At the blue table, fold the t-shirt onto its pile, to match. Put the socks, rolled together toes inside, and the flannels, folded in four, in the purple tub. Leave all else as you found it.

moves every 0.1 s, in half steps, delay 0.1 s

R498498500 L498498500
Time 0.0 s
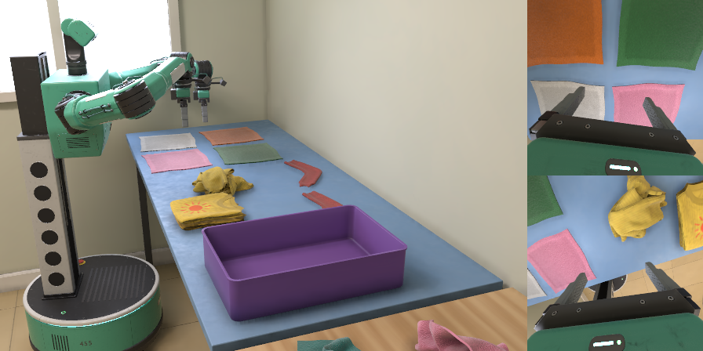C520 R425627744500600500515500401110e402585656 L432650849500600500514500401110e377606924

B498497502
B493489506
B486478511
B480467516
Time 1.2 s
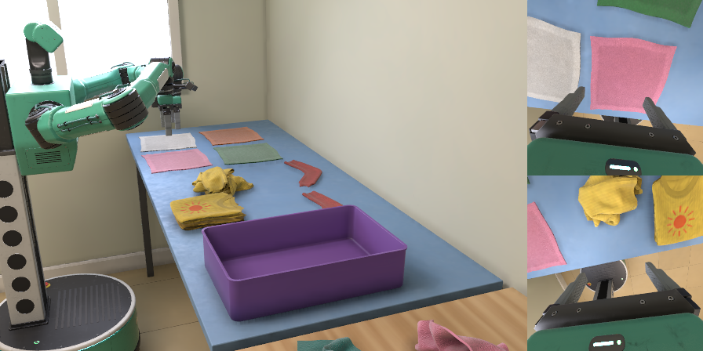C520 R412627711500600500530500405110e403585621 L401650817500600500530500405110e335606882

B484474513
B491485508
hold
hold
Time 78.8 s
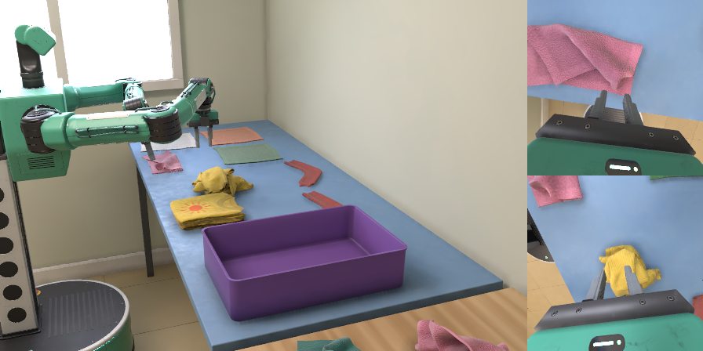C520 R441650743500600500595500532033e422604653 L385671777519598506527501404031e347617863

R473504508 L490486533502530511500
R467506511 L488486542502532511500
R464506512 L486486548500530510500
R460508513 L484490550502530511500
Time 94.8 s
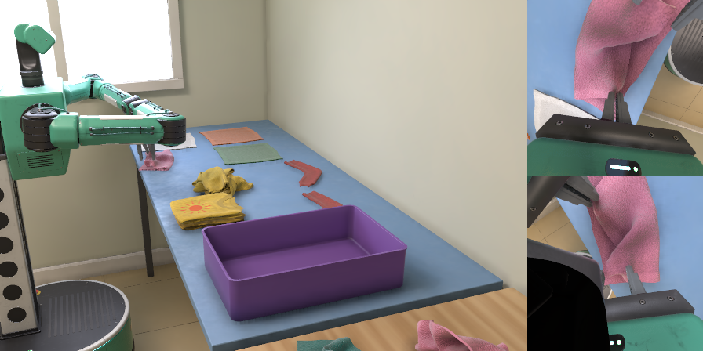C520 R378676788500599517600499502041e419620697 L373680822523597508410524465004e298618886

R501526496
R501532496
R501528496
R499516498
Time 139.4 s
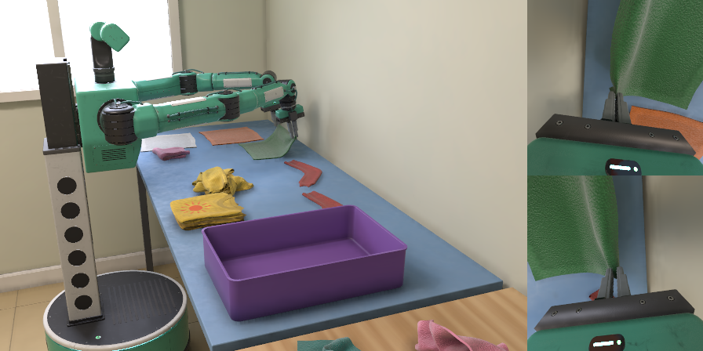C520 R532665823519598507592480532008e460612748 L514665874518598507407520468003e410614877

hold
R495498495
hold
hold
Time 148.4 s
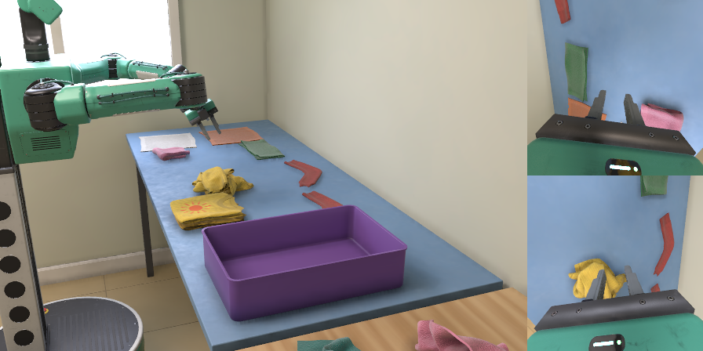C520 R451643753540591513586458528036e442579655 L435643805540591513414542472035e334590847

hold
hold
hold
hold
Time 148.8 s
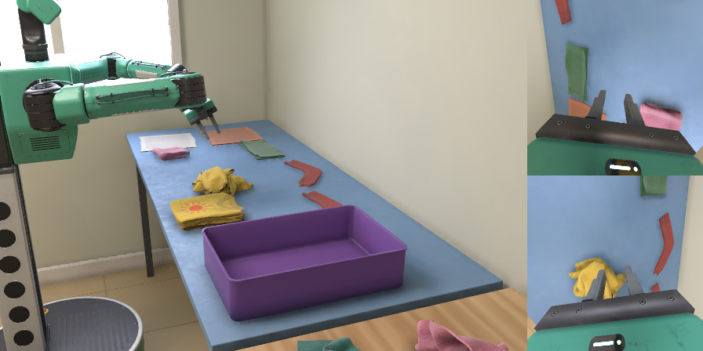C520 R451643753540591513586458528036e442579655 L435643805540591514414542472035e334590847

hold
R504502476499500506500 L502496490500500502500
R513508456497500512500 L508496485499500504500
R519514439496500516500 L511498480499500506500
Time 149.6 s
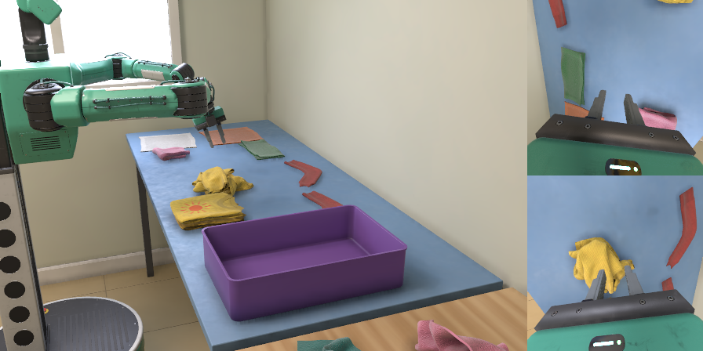C520 R457648732522597508592477531036e445584636 L439643799533594511411535470035e342590844

R526518416492498523500e500508440 L514498475498498510500e527500490
R523518419493498521500e498504448 L514498475496498507500e537500482
R522516427493500519500 L511498478498500508500e535496484
R517514438494500517500e496512464 L510496482499500506500
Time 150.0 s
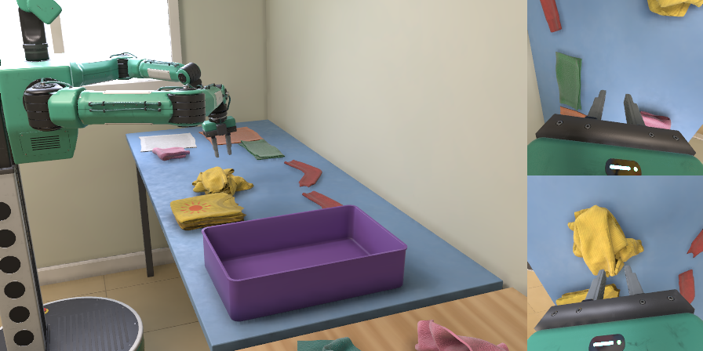C520 R463652715506600503594493532036e444586623 L442643794527596510409529469035e349589841

R514510450495500513500 L510496486499500506500e524502487
R507504471 L504496491e514508491
Re500506498 Le507508496
hold
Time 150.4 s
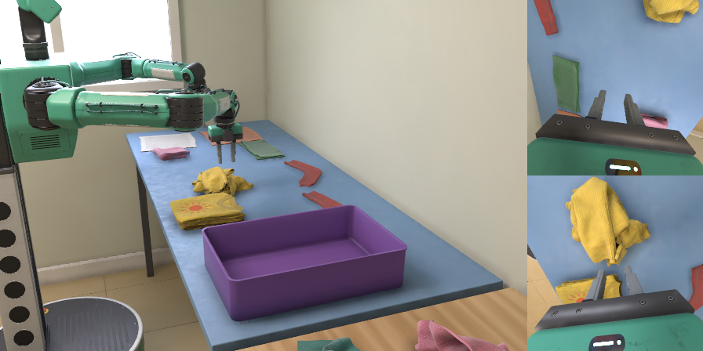C520 R465654708500600501595500532036e444586619 L444642792524597509409526469035e352589839

hold
hold
hold
R497498497502494500500
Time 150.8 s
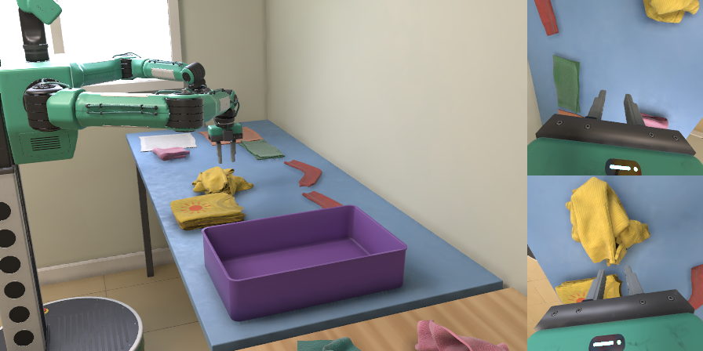C520 R465654708500600500595500532036e444587619 L444642792524597509409526469035e352589839

R497498495506488499500
R497498495509486498500
R498498493509484498500
R499500494509482498500
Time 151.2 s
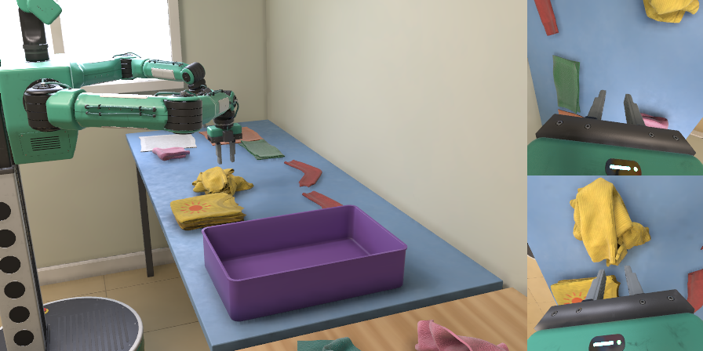C520 R464654707501600506591497542036e443588615 L444642792524597509409526469035e352589839

R498500493509482498500
R498500493511482498500
R498500491511480498500
R496502493511478496500
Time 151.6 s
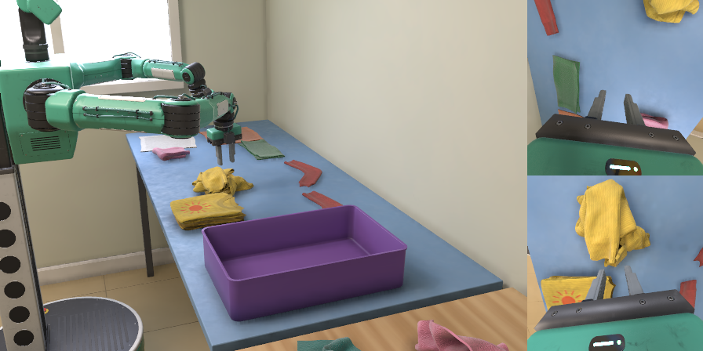C520 R464654706501599513584492554036e442590610 L444642792524597509409526469035e352589839

R496500491513476497500
R498500491513476499500
R498502491513474499500
R496504493515474497500
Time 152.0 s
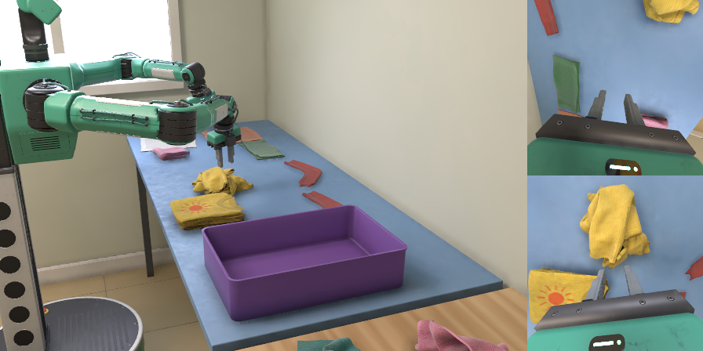C520 R464655704499597522572485568036e440592604 L444642792524597509409526469035e352589839

R498504491515474497500
R498504491515472497500
R498504491515472497500e491508477
R496504491515472497500e491512479
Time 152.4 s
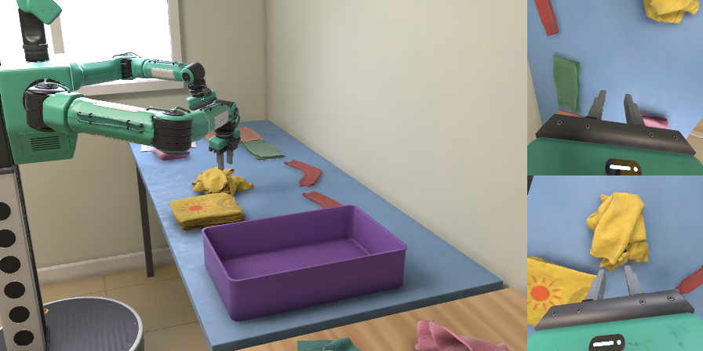C520 R464656703495594533556475579036e438595597 L444643792524597509409526469035e352589839

R496504491515472497500e490520481
R498506491515472497500e490518481
R498506489515472495500
R498506491515472495500
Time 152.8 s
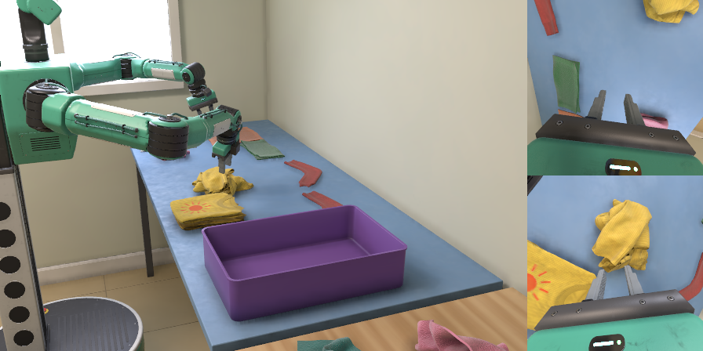C520 R464658701489590542537465586036e435599593 L444643792524597509409526469035e352589839

R498506491515472497500
R498506491515474495500
R498506493516476492500
R498510493516478492500
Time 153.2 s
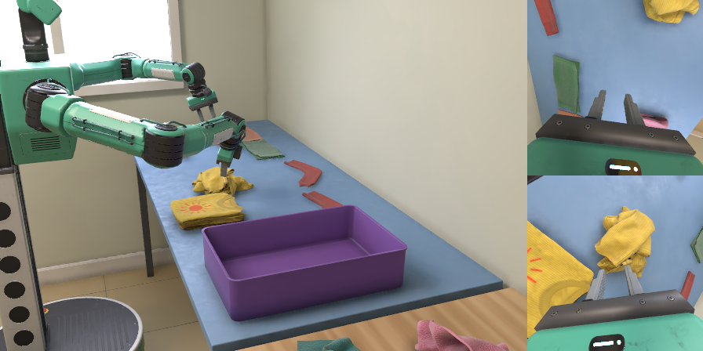C520 R463659699484585549518453587036e433603589 L444642792524597509409526469035e352589839

R498512491517478490497
R498514491517480490497
R498514493517482490500
R497514495516482492500
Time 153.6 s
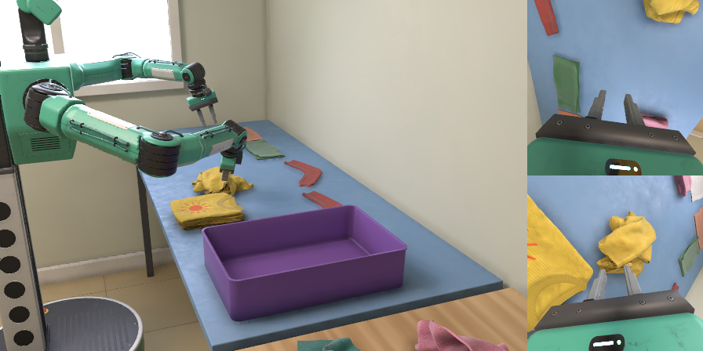C520 R463663698482580557501442581033e430608585 L444642792524597509409526469035e352589839

R498514493514482491500
R498514493513484491500e493516496
R499514496513486491500e495512497
R499512496512486493500
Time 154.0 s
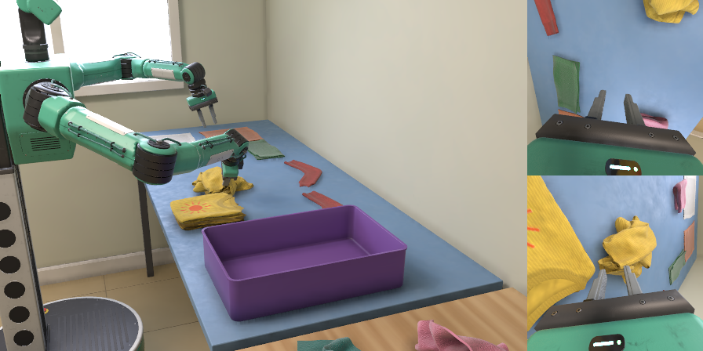C520 R463666696479575563487434574033e428611584 L444642792524597509409526469035e352589839

R499510496512488495500
R497510497510488494500
R497510497508490494500
R499504498505494497500
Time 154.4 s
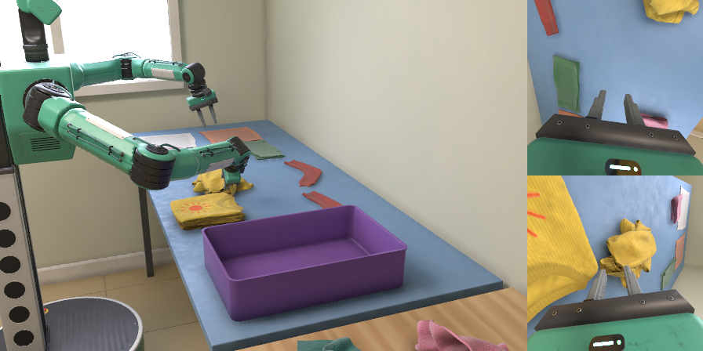C520 R463669696477571566477430568033e426614583 L444642792524597509409526469035e352589839

hold
hold
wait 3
R496498501
hold
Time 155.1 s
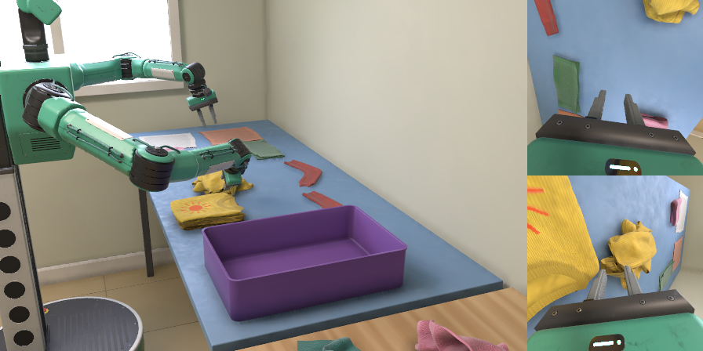C520 R463669696476571566477430567033e426615583 L444642792524597509409526469035e352589839

hold
hold
L507498479496496501500
L517500455491492502500
L523500438489490504500
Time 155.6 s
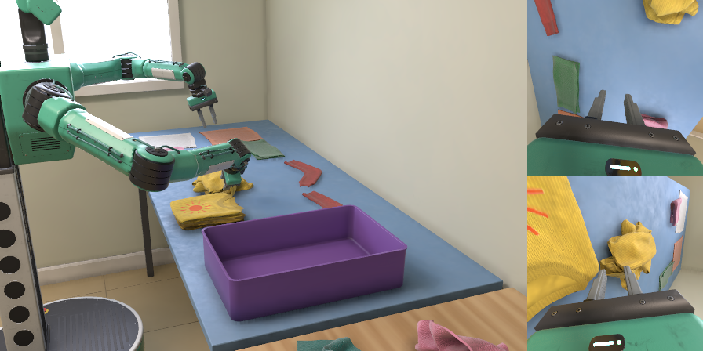C520 R463669696476571566477430567033e426615583 L445642789524597507409525467035e356590837

L525502432486488505500e554506464
L528504425486486507500e557506458
R498498501 L529504421484486506500e561510453
L530506417482484506500e557516452
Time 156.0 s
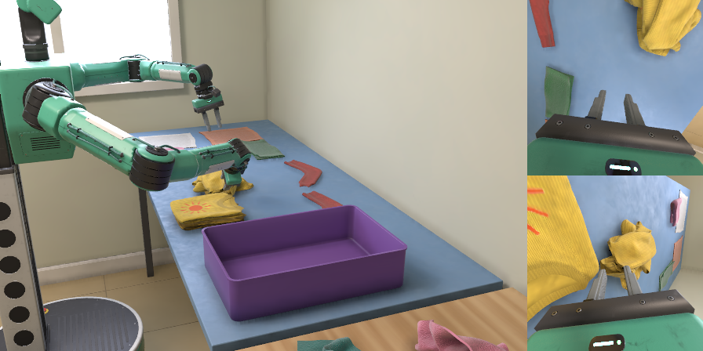C520 R463669696476571566477430567033e426614583 L451643773519598500412517456035e367591829

L531508415482484506500e553518451
L531510415482484506500e549520450
L528514418482484506500e548522448
L527520422486484505500
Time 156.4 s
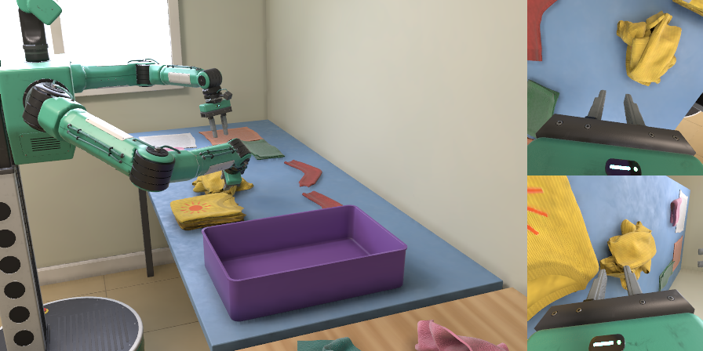C520 R463669696476571566477429567033e426615583 L458646755514598488418505444035e378595818

L523524429491486502500
L519532439496486501500
L517538446498488500500
L513540456498490500500
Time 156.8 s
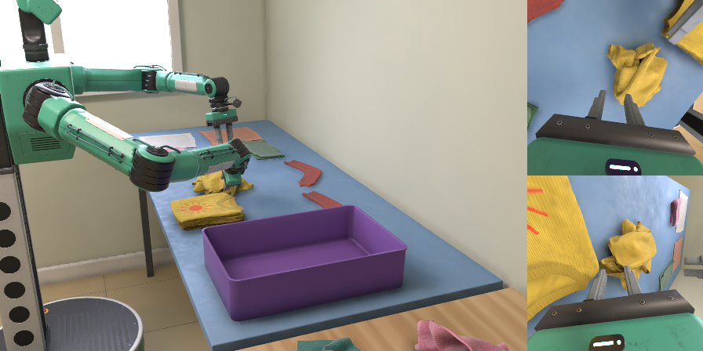C520 R463669696476571566477429567033e426615583 L464652740514598484424500435035e385600808

L510536465498492500500
L505520481
hold
hold
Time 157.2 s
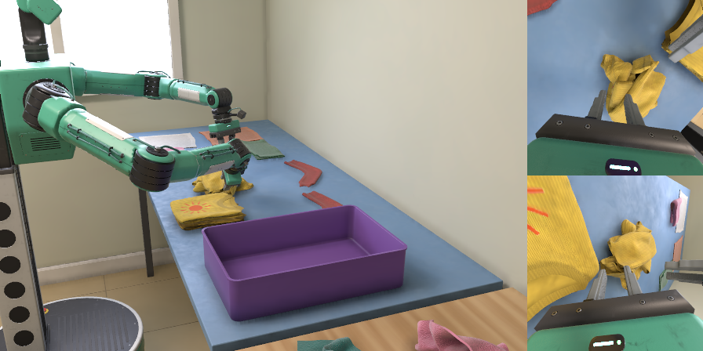C520 R463669696476571566477429567033e426615583 L466659733514598484427499431035e387603804

hold
hold
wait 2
L497498503
hold
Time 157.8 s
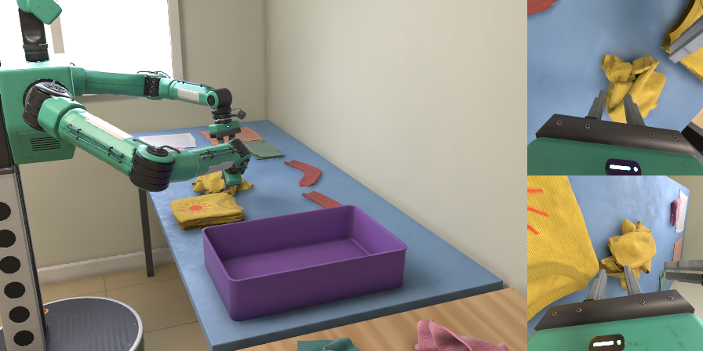C520 R463669696476571566477429567033e426615583 L466659733514598484427499432035e387603804

hold
hold
L496504499
L495512497
L495518495502500500500e504506491
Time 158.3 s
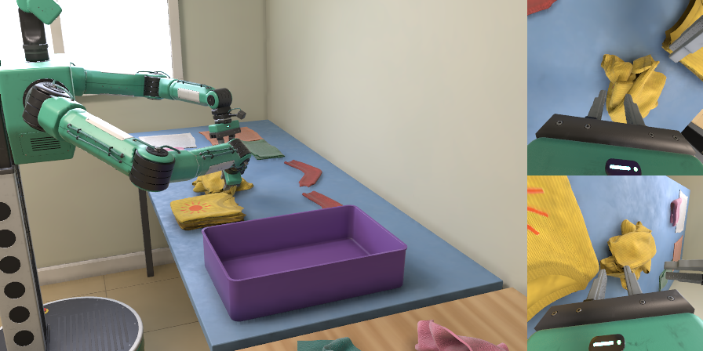C520 R463669696476571566477429567033e426615583 L466660733514598484427499432035e387604804

L498522493e507504487
L498524493
L497526495
L499528496
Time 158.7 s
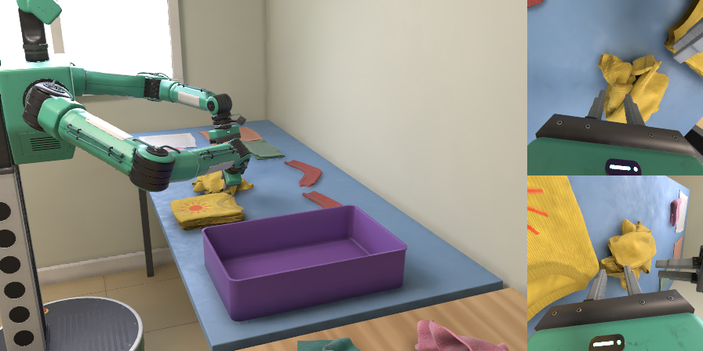C520 R463669696476571566477429567033e426615583 L465665732514598485427500432035e388606802

L499528494
L499526496
L500522498
L500520498
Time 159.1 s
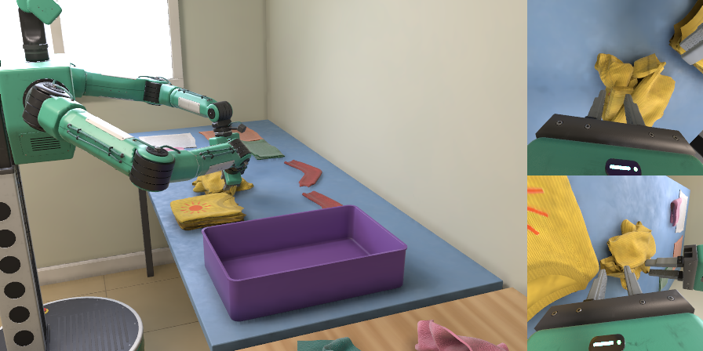C520 R463669696476571566477429567033e426615583 L466671731514598485427500432035e388609801

L499516498
L498508500
hold
hold
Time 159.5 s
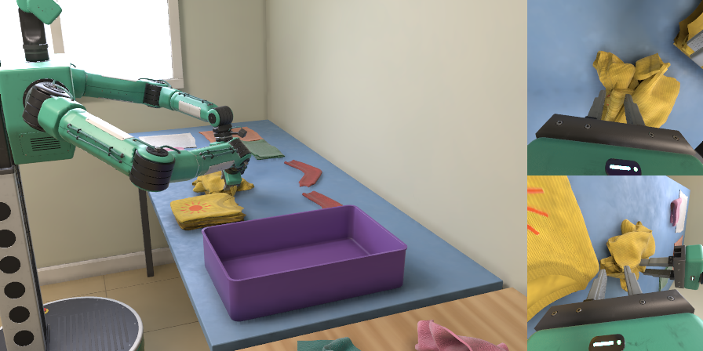C520 R463669696476571566477429567033e426615583 L466674730514598485427500432035e388611800

L494498499500500500494
L493498496500500500487
L493498496
L493498496500500498490
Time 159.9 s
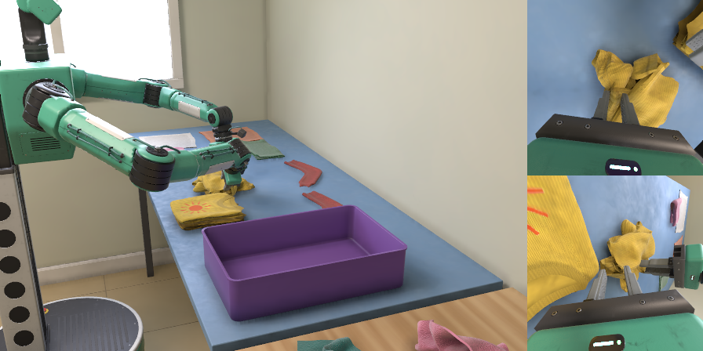C520 R463669696476571566477429567033e426615583 L466674729514598485427500432022e388611800

L491498496500500498490
L491498496500500500496
L491498496
L493498496
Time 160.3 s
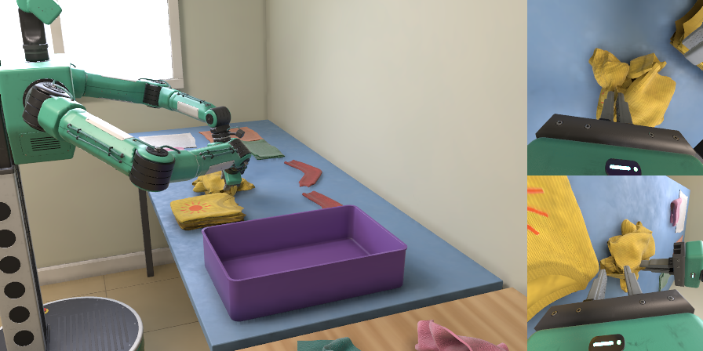C520 R463669696476571566477429567033e426615583 L464674728514598485427500432006e388611800

hold
hold
L498498501500500500495
hold
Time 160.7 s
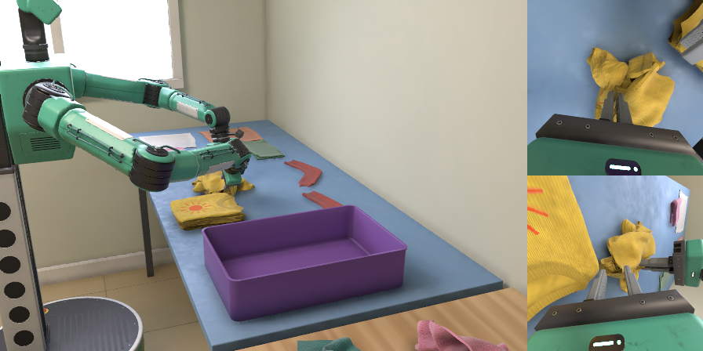C520 R463669696476571566477429567033e426615583 L464674728514598485427500432004e388611800

L498498500
hold
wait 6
L497488505
L498478510
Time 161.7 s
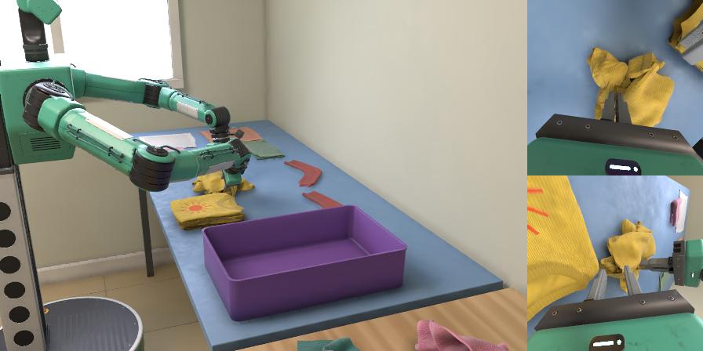C520 R463669696476571566477429567033e426615583 L464674728514598485427500432004e388611800

L501470513
L501466515
L500462516e500476510
L500460516
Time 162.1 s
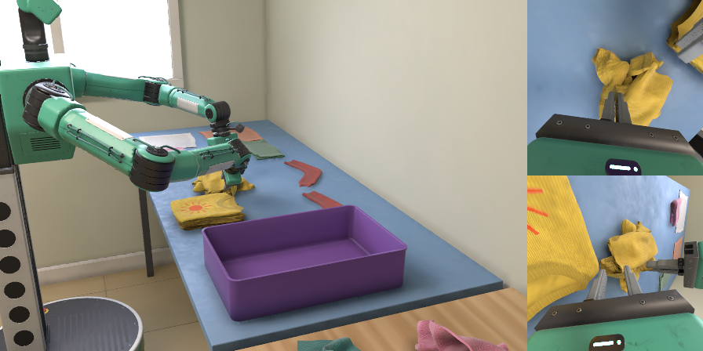C520 R463669696476571566477429567033e426615583 L464668731514598485427500431004e388607803

L500460516
L501464515
L501468515
L500476510
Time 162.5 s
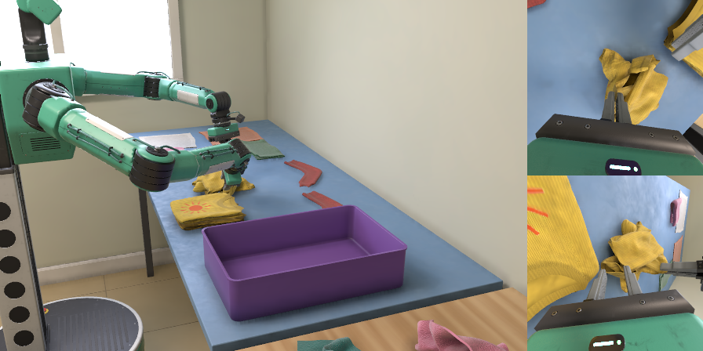C520 R463669696476571566477429567033e426615583 L465660734514598485427500431004e387603805

L499486506
hold
L498496501
hold
hold
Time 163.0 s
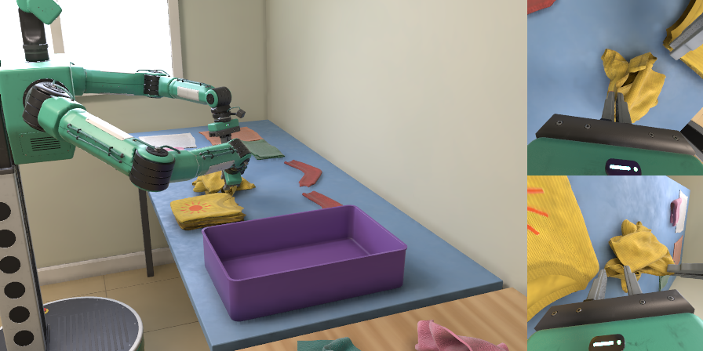C520 R463669696476571566477429567033e426615583 L465658735514598485427500432004e387602805

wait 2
R500494498502500500500 L497486503500500498500
R503488497504500501500 L497472503500502498500
R505486495504500501500 L497464505500502498500
R506486493506500501500 L497462505501502496500
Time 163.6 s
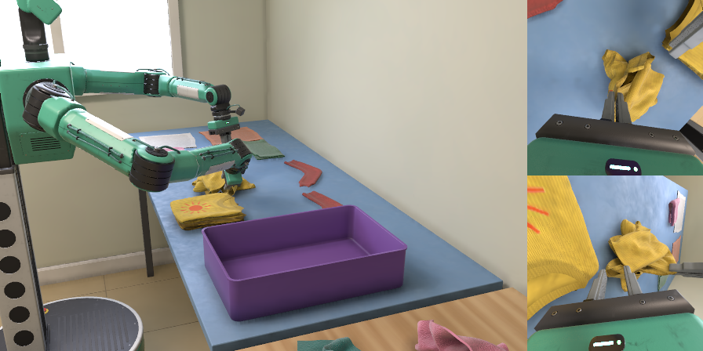C520 R464667695476569568477428566033e426615582 L465654735515598485427501432004e387600806

R508484494506500501500 L496458507501502496500
R508482492506500501500 L496454507501502496500
R508480492506502501500 L496450509501502496500e498472508
R510478494508502502500 L496448509501504496500
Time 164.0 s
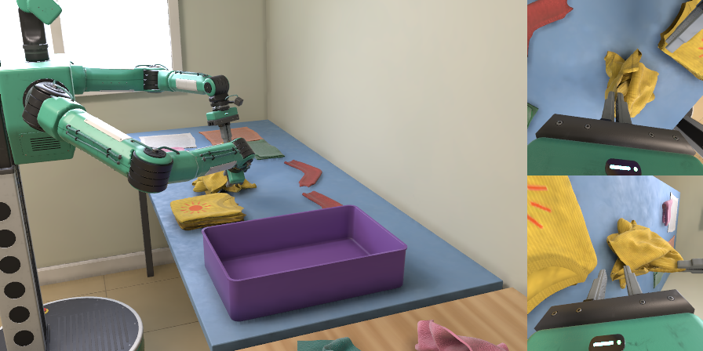C520 R466664693475566571478425562033e425615581 L465645737518597486426504433004e386595808

R510474494508500502500 L495444511501504496500
R510476494508500502500 L495442511501502496500
R510474494508500502500 L495438513501502496500
R512472495508500502500 L494436515501504496500
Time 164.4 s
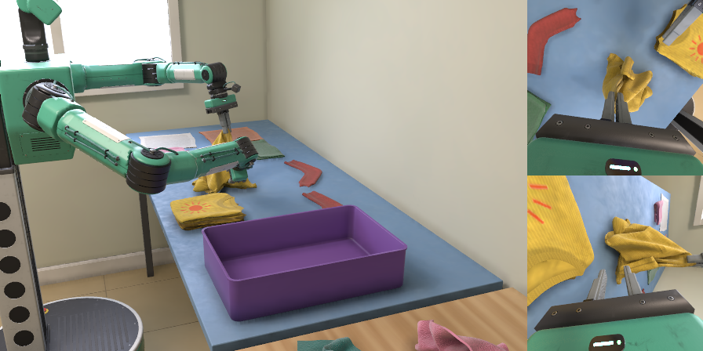C520 R469660692474561575480421558033e424615580 L465633739520597486425506435004e385589810

R512472495509500504500e503496503 L494434517501504494500
R512470495509500504500 L494434517502504492500
R512468495510500502500 L495432519500504490500e488468514
R512466495512500503500 L495430521501504488500e483464519
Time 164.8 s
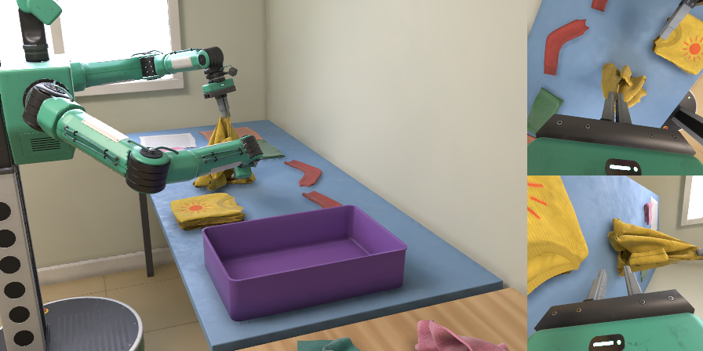C520 R472653690473556579482417552033e424614579 L464619742524596487423511437004e383582813

R512466495511500505500 L494428525501502488500
R514464495511500505500e500514508 L493428529503502488500
R513464497514500503500e499524512 L493428529503504488500
R511464496514500503500e497528512 L493426529501504488500
